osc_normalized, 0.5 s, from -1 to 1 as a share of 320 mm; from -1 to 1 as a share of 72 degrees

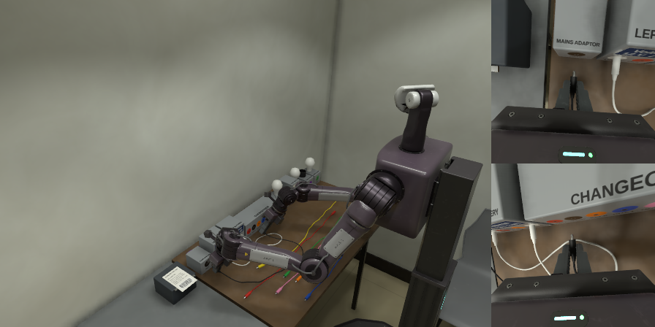R 581 113 49, 34 37 -86, 0 -92 -39, 10. L 578 422 48, 34 0 -94, 0 -100 0, 10. Base. Camera -244 1229 1132, 56 -68 -47, -77 -64 -1

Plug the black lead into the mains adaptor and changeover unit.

[0.001, -0.005, -0.004, 0.000, 0.000, 0.000, 1.00, 0.002, -0.004, 0.001, 0.000, 0.000, 0.000, 1.00, 0.000, 0.000, 0.000]
